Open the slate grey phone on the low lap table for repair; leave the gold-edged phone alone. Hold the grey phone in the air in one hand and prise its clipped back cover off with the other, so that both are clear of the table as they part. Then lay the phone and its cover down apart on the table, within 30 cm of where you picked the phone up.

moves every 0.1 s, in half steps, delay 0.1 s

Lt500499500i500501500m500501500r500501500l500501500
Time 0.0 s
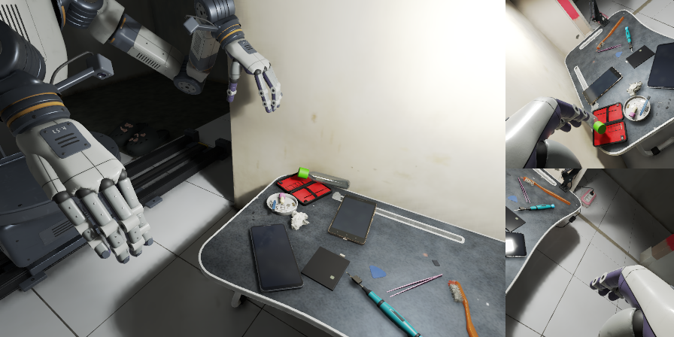C532 R456565322500600500582500443096t515488623i521606624m504606625r487607622l472604602e361539303 L499560420500600500418500557096t515512623i521394624m504394625r487393622l472396602e451562493

R502500498502500498500 L501504494500498500500t500489501i500512501m500512500r500512500l500509505
R504502496506502497500 L501508484498496500500t500488501i500514501r500512500l500508504
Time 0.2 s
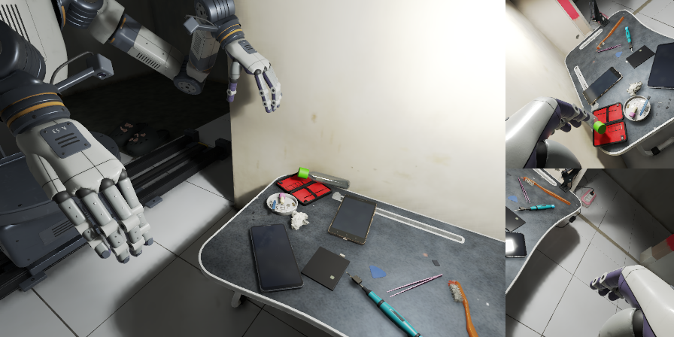C532 R456565322500600500582500443096t515488623i521606624m504606625r487607622l472604602e361539303 L499560420500600500418500557095t515508624i521399625m504398625r487397622l472398604e451562492

R509504489514504495500 L505516464496490500500t500486501i500513500m500512500r500512500
R515508485523506492500 L511526445494484499500t500494501i500502500m500501500l500505502
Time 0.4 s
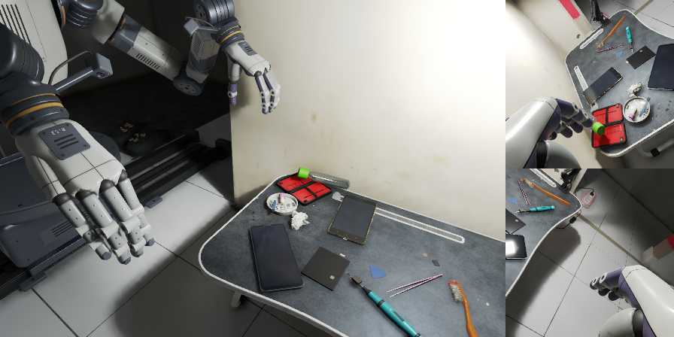C532 R457565321502600504582501442096t515488623i521606624m504606625r487607622l472604602e361540303 L500561417500600499416501555077t515499624i521409625m504406625r487406622l473406607e451563490

R522508480531508489500 L514536425492478501500t501480500i500509501m500506500r500505500l500504501
R526510478535510487500 L515542413492474501500t500495500i500504500m500502500
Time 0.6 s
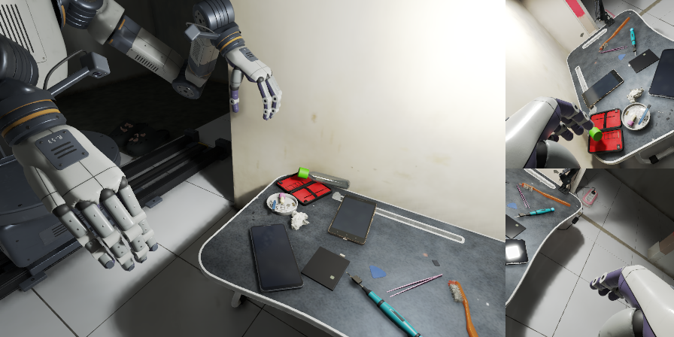C532 R459566320505599514580504440096t515488623i521606624m504606625r487607622l472604602e360541303 L501564410500600496413501549069t515493625i521411626m504407625r488409622l473410609e452565485

R526510476537512485500 L516544407490472501500t501483499i500511500m500506500
R526512478537512485500 L514546405490472499500t499508499i500497499m500502500l499497499
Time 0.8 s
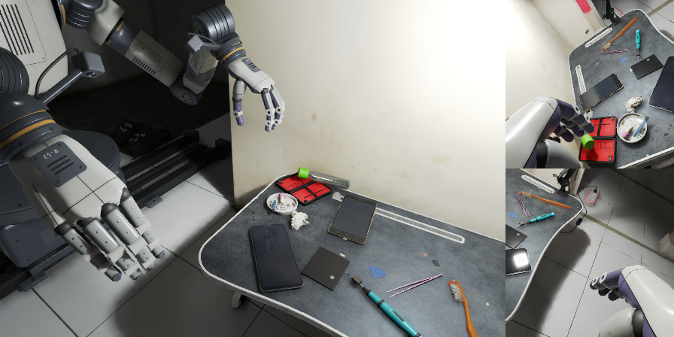C532 R461567318510596526578508438096t515488623i521606624m504606625r487607622l472604602e359543303 L503569401499600493408502540057t516486625i521417626m504411625r488411622l474413610e451568477

R526512478537510485500 L514546405490472499500
R526512478537510485500 L514548405490472499500i500494500
